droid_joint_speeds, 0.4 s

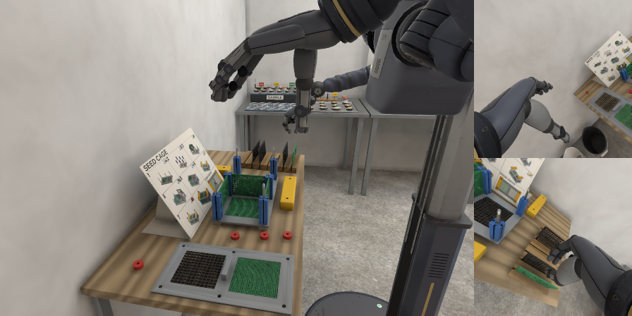R joints -46 56 25 107 55 -38 7, 352 -506 201, -1 1 -100, 100 -6 -1, 13, tips 15 33 124, 23 61 125, 6 61 125, -10 40 66, -22 39 60. L joints -60 60 89 122 104 -66 -14, 359 470 551, 29 -9 -95, -91 27 -30, 96, tips 15 12 123, 21 -106 124, 4 -106 125, -13 -107 122, -28 -104 102. Torso joints 909. Base. Camera 305 863 647, 21 -89 -40, -98 -22 -3

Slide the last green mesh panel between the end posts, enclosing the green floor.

[0.20, -0.05, -0.41, -0.47, 0.15, 0.40, -0.33, 0.86, 0.000, 0.000, 0.000, 0.000, 0.000, 0.000, 0.000, 0.000, 0.000, 0.000, 0.000, 0.000, 0.000, 0.000, 0.000, 0.00, -0.01, 0.00, 0.00, 0.00, 0.00, -0.01, 0.00, 0.000, 0.000, 0.000, 0.000, 0.000, 0.000, 0.000, 0.000, 0.000, 0.000, 0.000, 0.000, 0.000, 0.000, 0.000, 0.000, 0.000, 0.000, 0.000]
